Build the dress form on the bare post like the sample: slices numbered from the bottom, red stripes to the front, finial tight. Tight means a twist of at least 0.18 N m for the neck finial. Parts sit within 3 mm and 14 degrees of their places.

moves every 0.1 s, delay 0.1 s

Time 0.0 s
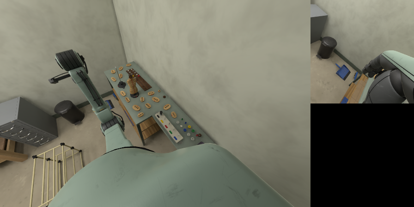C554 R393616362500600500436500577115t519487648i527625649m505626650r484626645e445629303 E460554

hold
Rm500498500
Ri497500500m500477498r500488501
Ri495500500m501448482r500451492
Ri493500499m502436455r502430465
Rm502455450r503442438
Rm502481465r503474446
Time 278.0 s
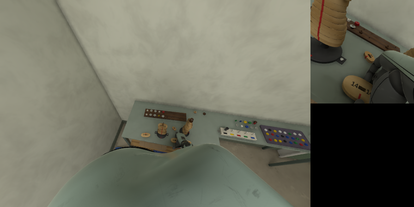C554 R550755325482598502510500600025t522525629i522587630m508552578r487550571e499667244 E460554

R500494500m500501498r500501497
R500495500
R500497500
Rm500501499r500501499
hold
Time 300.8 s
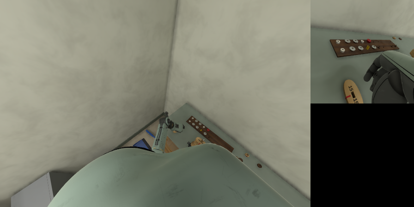C554 R551742351505598518597500475035t520519635i520594637m508553590r487548580e499664263 E460554

R498512500499530500500
R498511500499527501500
R498510500500524501500
R499507500500518500500
R499504500499511500500
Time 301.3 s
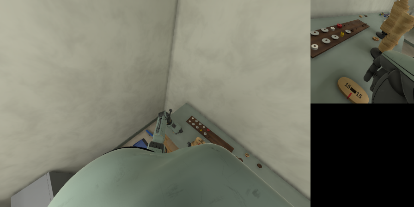C554 R551748350513598514575500433035t520519635i520594637m508553590r487548580e502657283 E460554

R500501500499505501500
hold
hold
R500489500500501500500
R500476500500502500500
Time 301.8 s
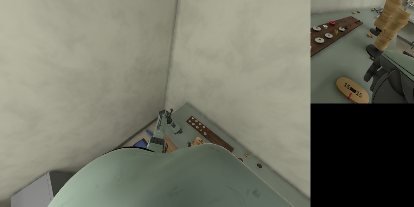C554 R551746350513598513571500430035t520519635i520594637m508553590r487548580e502656285 E460554

R500464500500504500500
R501457500500505500500
R501463500500504500500
R501475500
R500487500500501500500
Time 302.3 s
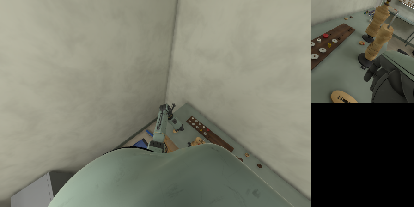C554 R551728351514598513566500425035t520519635i520594637m508553590r487548580e502658281 E460554

hold
R500500500
hold
hold
R500504500e500504501
R500512500e500512501
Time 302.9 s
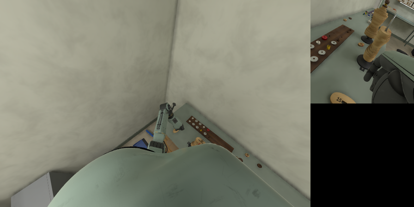C554 R551727351514598513566500425035t520519635i520594637m508553590r487548580e502658281 E460554

R500520500e500518501
R500525500e500519502
R500523500e500519502
R500519500e500519501
R500517500500500500500e500519500
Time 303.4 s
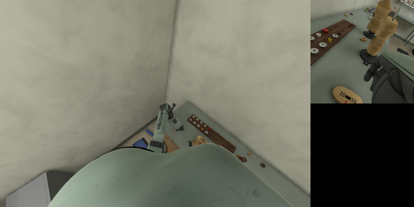C554 R551729351514598512566500425035t520519635i520594637m508553590r487548580e502658281 E460554

R500516500e500520500
R500511500e500519499
hold
hold
hold
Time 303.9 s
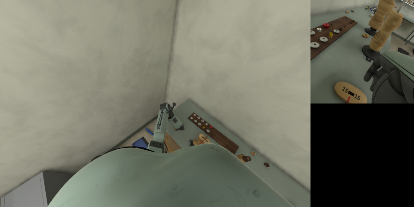C554 R551726351514598512566500425035t520519635i520594637m508553590r487548580e502658281 E460554

hold
hold
R499505501500501500500
R499509501500502500500
R500510500
R500508500500501500500
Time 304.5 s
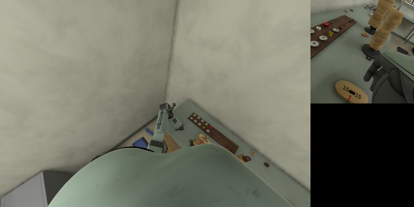C554 R551729351514598512565500424035t520519635i520594637m508553590r487548580e502657282 E460554

R500505500500501500500
hold
hold
hold
R504504501t501503495i501496495
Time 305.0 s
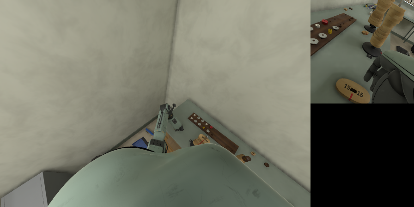C554 R551731351514598512564500423035t520519635i520594637m508553590r487548580e502657283 E460554

R508509502t500503500i500497500m500500499r500500499
R508512502t500501498i500499498m500499500r500501500
R505513501t500500501i500499500m500499500r500501500
R502513500t501503499i501497498m500500499r500500499
R501511500t501500499i500501500m500501500r500499500
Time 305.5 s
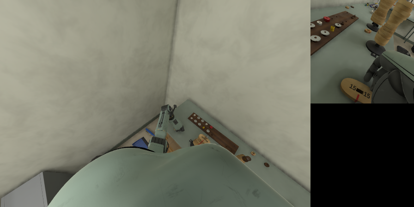C554 R554737352514598512564500423030t521522633i521590634m508552589r487549579e504655286 E460554

R500506500t500502499i500499499m500500499r500499499
R500504499t500503500i500496499m500500496r500500497
R500503499t501504500i501495499
Rt501504499m500500496r500500496
Rt501497499i500504499m500500504r500500503
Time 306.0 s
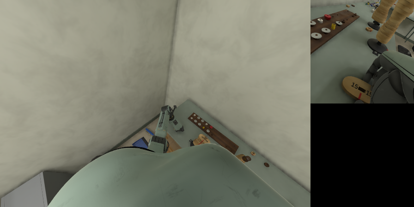C554 R554739352514598512564501423025t521525631i522586633m508552585r487549576e504655287 E460554

hold
R500500499t500495499i499506499
R500498500
R500497500
Rt500501500i500499500
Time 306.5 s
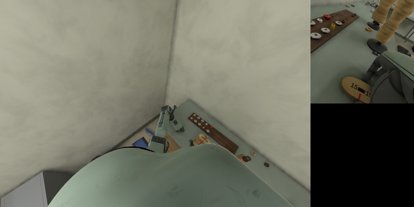C554 R554738352514598512564500423033t522520630i521592631m508552589r486549579e504655287 E460554

R500501500
R500503500
R500503500
hold
hold
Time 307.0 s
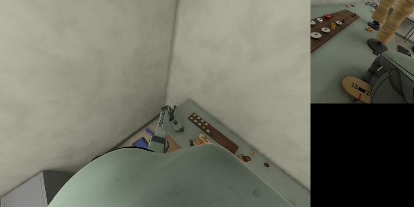C554 R554739352514598512564500423030t522522630i522591631m508552589r486549579e504655287 E460554

R500502500t500503499i500497499
R500504500t500506499i501493499
Rt500509499i501491499
Rt501510500i501493500
Rt500502500i500500501
Rt500500499i500498499m500500499r500500499
Rt500502498i500496498m500500496r500500496
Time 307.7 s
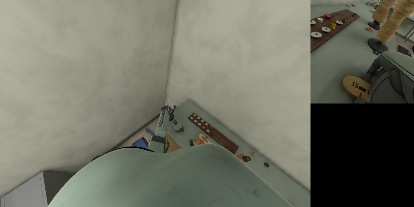C554 R554739352514598512564500423021t522528629i523585630m508552589r486549579e505654288 E460554

hold
R500501499t501504499i501495499m500500496r500500496
R500499499m500500496r500500497
R500492500m500500496r500500497
R501485499m500500496r500501497
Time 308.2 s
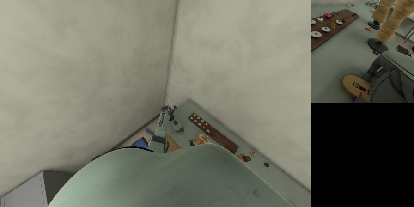C554 R554739352514598512564500423021t523528628i523584630m508553583r487549574e504655287 E460554

R505481494500494500500t499503500m500500496r500501497
R510480488500488500500t499502500i500496499m500500496r500501497
R513480483500483500500t499503499i500495499m500501497r500501497
R515480480500480500500m500501498
R517480479500479499500t500504499r500501498
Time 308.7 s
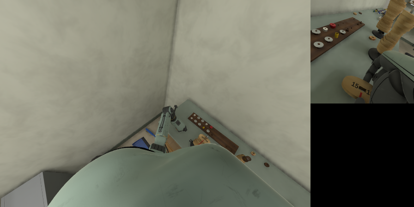C554 R559729346511598514578501437022t522528629i522584630m508553577r486550569e502662270 E460554

R517480480500479499500i501494498m500501499r500501499
R515483482500482499500
R510487487500487499500
R506492492500492499500
hold
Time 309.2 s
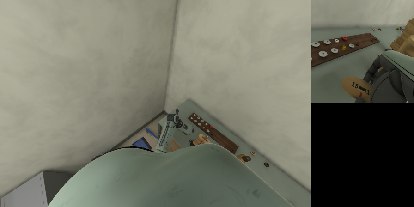C554 R566719337506598517594500465022t522528629i523584630m508554576r486551568e499666255 E460554

Rt501503499i501496499
Rt500501499i500497499
R500500500i500498499m500499502r500499502
R500498500m500499504r500499503
R500492500m500499504r500499504e500493500
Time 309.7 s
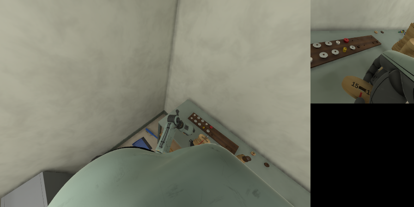C554 R566719337506598517594500466022t522528628i522585630m508554577r486551569e499666254 E460554

R500484500m500499503e500484500
R500478500e500479500
R500474499e500479500
R500477500e500480500
R500480500e500480500
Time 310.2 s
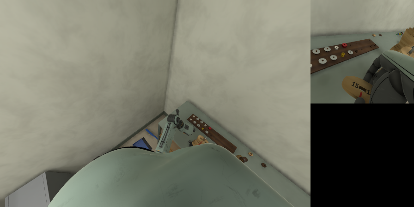C554 R566717337506598517594500466021t522528628i522585630m508552581r486550572e499665254 E460554

R500482500e500480500
R500487500e500480499
hold
hold
hold
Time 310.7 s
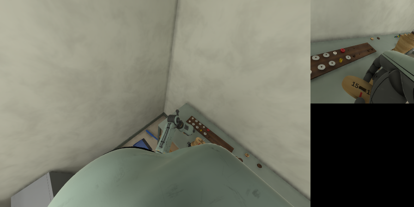C554 R566720337506598517594500466021t522528628i522585630m508552581r486550572e499666254 E460554

hold
R500499500
R500496499500498500500
R502488497500494500500
R504479493500488500500
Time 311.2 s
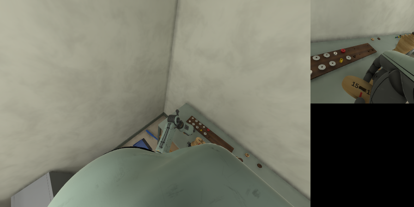C554 R567717336506598517595500470021t522528628i522585630m508552581r486550572e499666253 E460554

R507468488501481500500t500501500i501496499m500500501r500500501
R510461484501477500500
R514460481500476500500t500502500i501495499m500501499r500500499
R516463480500477500500t500503499m500501497r500501497
R518467478500477500500t500504499i500495499m500500497
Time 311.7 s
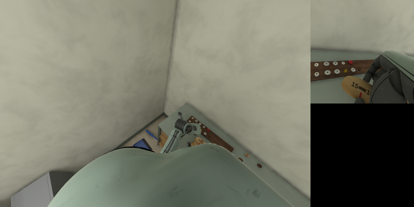C554 R573698328498598519599500511022t522527629i523584630m508553580r486550571e496667243 E460554

R521472476500477500500m500500497r500501497
R522475474500478499500i501495498m500501497
R523483473500479499500
R524494473500479500500
R523501475499480500500
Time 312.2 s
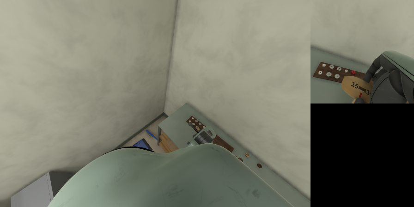C554 R585687314490598517586500550022t522527629i523584630m508554576r486551568e500667244 E460554

R519504481499485500500
R513505487500490500500
R506503493
hold
Ri500496499r500501499
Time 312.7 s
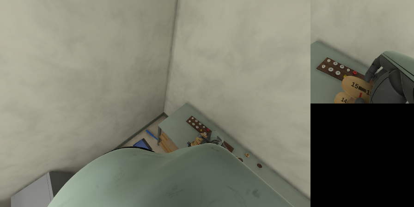C554 R591688307488598515577500564022t522527629i523584630m508554576r486551568e504666244 E460554

Rt500502499i500497499r500500499
R500501501i500498500m500499502r500499502
R500505503499500500500t500501499m500499503r500498503
R499508503m500499504r500499504
R499507502
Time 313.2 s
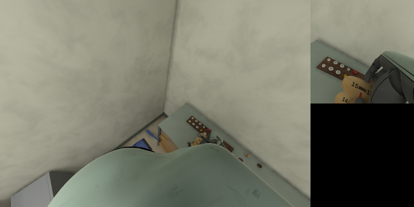C554 R590690308488598514577500564022t522528629i522585631m508553579r486550571e504666244 E460554

R499506500
R499504499
R499503498
R499504498
R500507499
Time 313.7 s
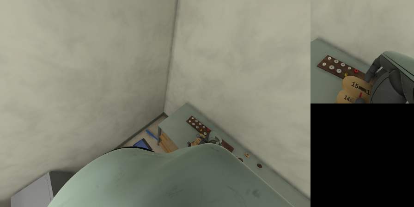C554 R590693308488598514577500564022t522528629i522585631m508553580r486550572e503667244 E460554

R500509499
R501508499m500500501r500499501
R502505501
R502504502
R501506501
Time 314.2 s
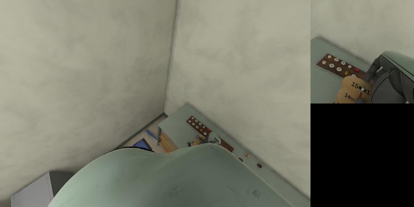C554 R591697308488598514577501564022t522527629i522584631m508553581r486549573e502667244 E460554

R501510500i501497499
R500517500501500500500r500501499
R499521499
R500518499
R500513500501500500500
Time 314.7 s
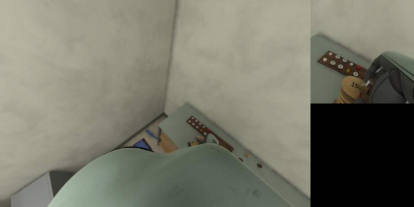C554 R590705308488598515577500564022t522527629i523584631m508553581r486550572e500667242 E460554

R500507500r500500501
R500503500500500500500
hold
hold
hold
Rt500501500i500499500
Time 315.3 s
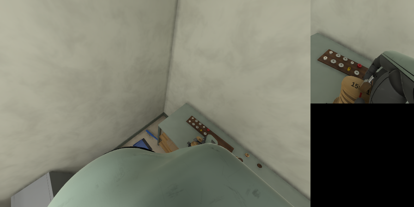C554 R591707308488598515577500564022t522527629i523584631m508553581r486550573e500667242 E460554

R500499500t500499500i500501500
R500497499
R501491498t500499500
R503485496t500499500i500501500
R503483497t500498500i500502500
R501485499t499494503i499506502m500500502r500499502
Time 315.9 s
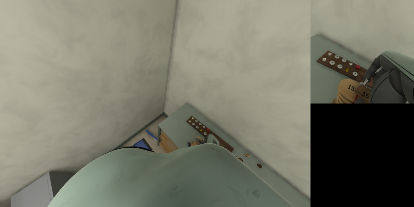C554 R591702307488598515577500564025t522525629i523586631m508553581r486550573e501667243 E460554

R500491500t498494505i498507504m500500505r500499504
Rt498496504i498505504m500500506r500499505
Rm500500505r500499504
Rm500500503
hold
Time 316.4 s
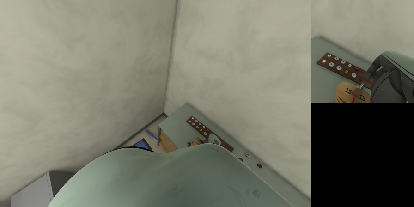C554 R591700307488598515577500564034t520519634i521593635m508553588r486548579e502667243 E460554

Rt500498504i499503505r500500501
Rt501489511i498514512
Rt501478514i499524513m500500501
Rt500473509i500524507
Rt498480503i501512502
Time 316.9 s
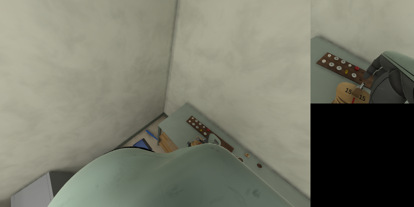C554 R591700307488598515577500564069t521497648i519619649m508553590r486548579e502667243 E460554

Rt500491500i501506499
Rt499497499
Ri500503499
hold
Rt500499500
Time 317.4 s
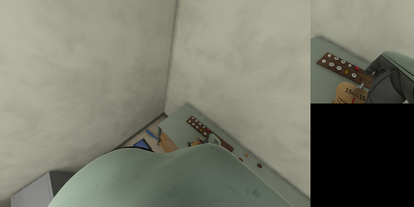C554 R591700307488598515577500564082t519487647i520625649m508553590r486548579e502667243 E460554

hold
hold
R502504493500505500500t500506501i500498500
R505509484500512500500t500510501i500495501
R507515473500519500500t500508501i500493501
R508521465500525500500t500505500i500498500
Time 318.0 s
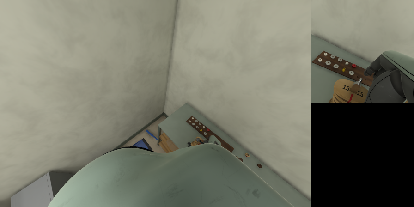C554 R593702302489598517584500554071t520495649i520617651m508553590r486548579e497667241 E460554

R509526460500529500500t500505500
R509529459500531500500
R509532460500532499500
R511533461499532499500
R515533462499531499500i500507498
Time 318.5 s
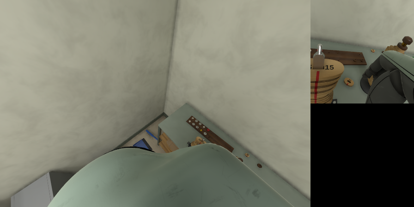C554 R599718281499598521600501501062t520501649i520612652m508553590r486548579e487667237 E460554

R518533462499531500500t500504501i500505499m500500499r500500499
R522533463499532500500t499500500i500508498m500499500r500500501
R526533465499532499500i499503498
R526532468499530499500r500500501
R524528471499527500500t500499500
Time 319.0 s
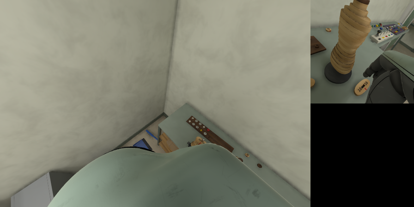C554 R611736261511598519584501445062t519501649i520614651m508552590r486548580e497667240 E460554

R519521478498520500500i500504498m500501500
R512513485498513500500i500505498
R506506493499507499500i500508498
Rt500504500i500505499m500500499r500500498
Rt500508501i501500500m500499496r500500496
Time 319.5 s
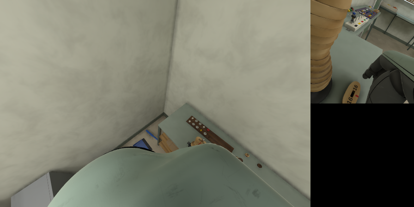C554 R618744252516598514566500425063t519501649i519614652m508553590r486548580e506666243 E460554

Rt500509501i500497501
Ri500496501m500500496r500500496
Rt500493499i499505498m500501503r500500503
Ri500505498
R502503500t500495499i500501498m500500504
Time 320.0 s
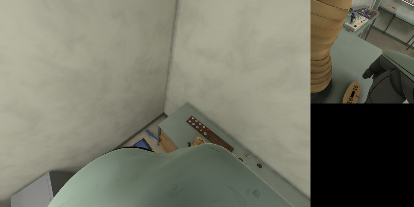C554 R618744252516598513566500425058t519505649i519613652m508552587r487548578e506666243 E460554

R505507501i500497498
R507512502500501500500t500503500i500504499m500500499
R507517502499501500500t501500500i500505499m500501500
R505518502t500499500i500500499m500500501
R502514501499500499500t500499500i500497499m500500501
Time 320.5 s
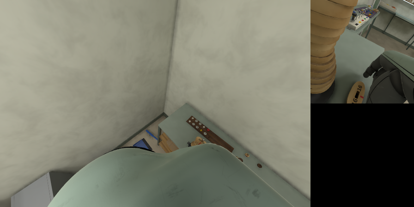C554 R621750253516598512565499424062t520503649i519615650m508553589r486548580e512665245 E460554

R499508500i500496500
Rt502503500m500500499
R498508500t501507501i500494501m500500497r500500498
Rt500500501i500499500m500499500r500500501
Rm500500501r500500501
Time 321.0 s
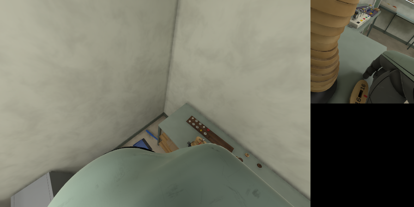C554 R622752253516598514565500424059t519502648i519609650m508553588r486548579e513665245 E460554

Rt501505500i500499500r500500501
Rt501508500i500495500
Rt501510500i500491500
Rt501512500i500489500
Rt501513500i500488500
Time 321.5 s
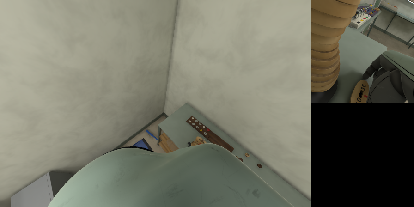C554 R622751253516598514565500424056t518503648i519605650m508553590r486548580e513665245 E460554

R498508498498501499500t501513500i500495500
Rt501513500i500495500
Ri500495500
R498507499t501507501
R498506499t501504501i500498500
Rt501507501i501495500m500500498r500500498
